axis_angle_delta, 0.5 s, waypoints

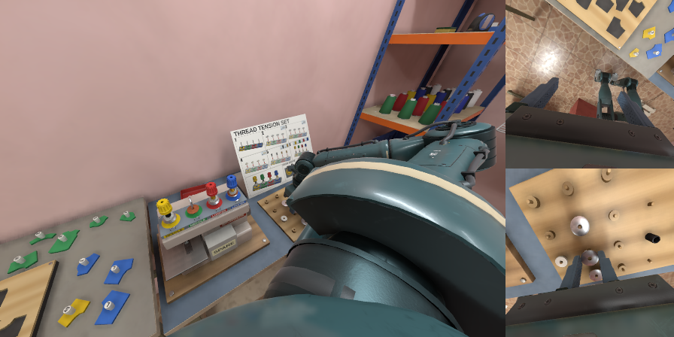R 222 -506 827, 0 1 -100, -35 -94 -1, 31. L 323 329 1112, 0 0 -100, 0 -100 0, 110. Base. Head -51 37. Camera 84 -68 1341, 50 -62 -60, -78 -63 0

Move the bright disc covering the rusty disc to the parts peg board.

right position: 0.2 0.0 -0.8; rotation: 0.01 -0.08 1.00 0.3; gripper: 2.5
left position: 0.0 0.0 0.0
head: 0.1 0.0
